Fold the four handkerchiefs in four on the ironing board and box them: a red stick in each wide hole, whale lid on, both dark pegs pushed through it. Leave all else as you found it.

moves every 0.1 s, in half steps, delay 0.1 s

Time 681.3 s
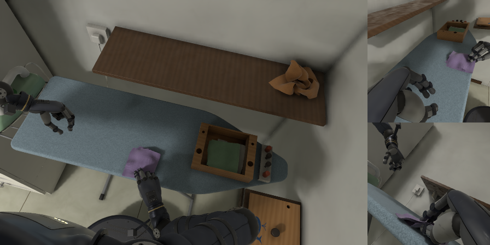C562 R475731316465550579482413547000t515534625i524549625m507549626r490543556l478542551e550670265 L409706349527586457415500447017t515469624i524437625m507437625r490460566l479461560e319648305

R503510473504500499500
R502512476504500499500
R502510482504500499500
R501512487502500499500
hold
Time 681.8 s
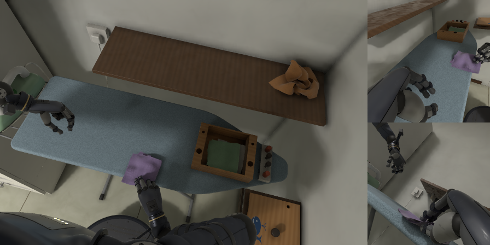C562 R476734310465547581481412543000t515535625i524549625m507549626r490543556l478542551e549673262 L408706349527586457415500447017t515469624i524437625m507437625r490460566l479461560e319648305

hold
hold
R499500498
hold
hold
hold
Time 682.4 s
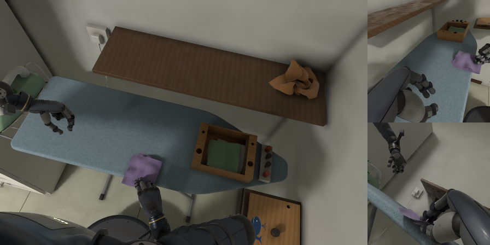C562 R476734310465547581482411543000t515535625i524549625m507549626r490543556l478542551e548673262 L409706349527586457415500447017t515469624i524437625m507437625r490460566l479461560e319648305

R501492502498502501500
R503484501496504501500
R503476503492504501500
R504472505492506501500
R504470505493506503500
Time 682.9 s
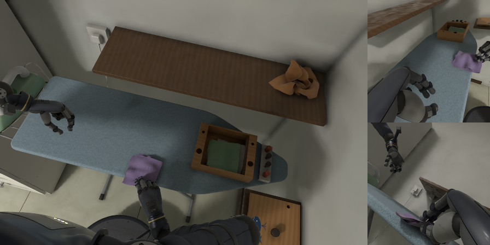C562 R477730310468550580484414548000t515534625i524549625m507549626r490543556l478542551e552670261 L409706349527586457415500447017t515469624i524437625m507437625r490460566l479461560e319648305

R504470505491506503500
R504470505491506503500e517480500
R504470505493506503500e515482501
R503476503494506502500e512486498
R503484503496504501500
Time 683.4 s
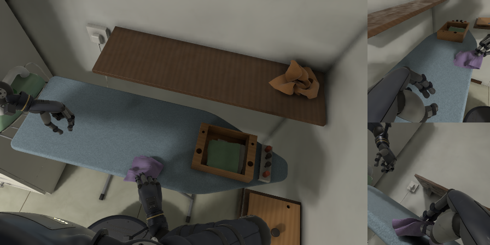C562 R478722311471556578489417555000t515534625i524549625m507549626r490543556l478542551e556665260 L409706349527586457415500447017t515469624i524437625m507437625r490460566l479461560e319648305

R501492502498502501500
hold
hold
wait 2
R499502498 L508500488506498498500t500509500i500491500m500491500
R499504498 L519500476511496496500t500517500i500483500m500483500
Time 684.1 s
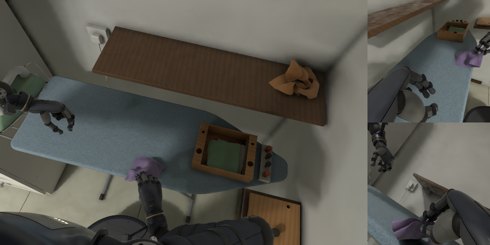C562 R478721312471556578490418556000t515534625i524549625m507549626r490543556l478542551e557665260 L409706349527587458415501447017t515469624i524437625m507437625r490460566l479461560e318648304

R501506497502498499500 L528502466516492492500t500516500
R500508496504498499500 L533506458520492490500
R500510496504498499500 L538508454521492488500
R501510497504498499500 L541510450523490487500
R501510497 L541512450525490486500t500501500
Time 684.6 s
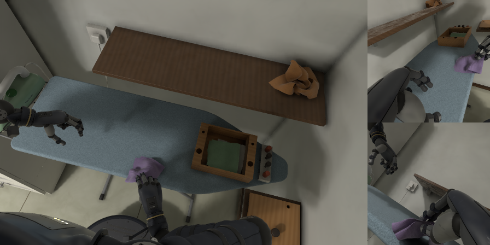C562 R478723311471555578488417554000t515534625i524549625m507549626r490543556l478542551e556666260 L418708340537590475420517443051t515486624i524420625m507420625r490460566l479461560e315648298

R500510496502498499500 L541512450525492486500
R500510496504498499500 L541512450525492486500
R501512497 L541514450525492486500
R500512496504498499500 L538516454525490486500
R500512496 L535518457525490486500
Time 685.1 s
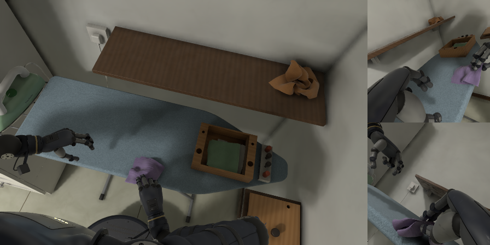C562 R478726310470553579487415551000t515534625i524549625m507549626r490543556l478542551e554668260 L430711327550587499428541443052t515487624i524420625m507420625r490460566l479461560e317663281

R500512496504498499500 L534522455527494486500
R501514497504498499500 L536524453526496484500
R501514497504498499500 L534526453525498482500
R500514496504498499500 L534528455525498482500
R500514496506498498500 L535532457525498482500
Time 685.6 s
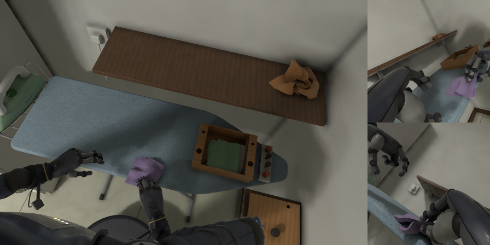C562 R479730309469550581485414548000t515534625i524549625m507549626r490543556l478542551e552670260 L440716315562575522439564453052t515487624i524420625m507420625r490460566l479461560e328677257

R501514497506498498500 L534534460525498482500
R501512497504498499500 L532536467525498482500
R501510497502498499500 L532538471523500483500
R499510498502498499500 L530542478519500487500e542528499
R500508500 L529548485515500490500
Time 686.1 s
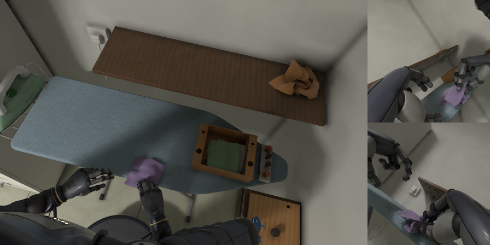C562 R479733308468547582483412544000t515534625i524549625m507549626r490543556l478542551e550672260 L449725306573557538452582469052t515487624i524420625m507420625r490460566l479461560e340685249

R500506500 L524548491512500491500
L522544496508500493500
R499502498 L516534498505500496500
R500502500 L511524500503500497500
R500502500 L504514500
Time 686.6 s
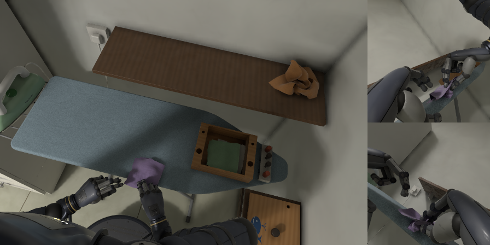C562 R479734308468547582482412544000t515534625i524550625m507549626r490543556l478542551e550673260 L455736304576548543458588476052t515487624i524420625m507420625r490460566l479461560e350691251

hold
L500500500500500500500
hold
hold
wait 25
R501494502498502501500 L499496498500498496500
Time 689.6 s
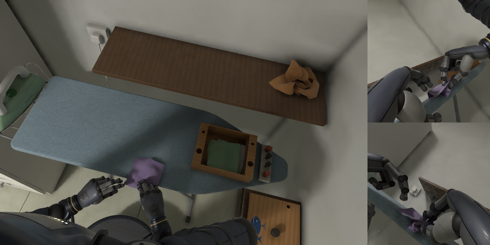C562 R479734308468547582482412544000t515534625i524550625m507548626r490543556l478542551e550673260 L456737305577547543459588477052t515487624i524420625m507420625r490460566l479461560e351691251

R501484502496502501500 L497492499498496490500
R501476504496502501500 L497488497498496484500
R500472504496502501500e515480505 L497484497497496480500
R500470504494502502500e517478506 L496484495497494480500
R500468504 L496484495499494479500
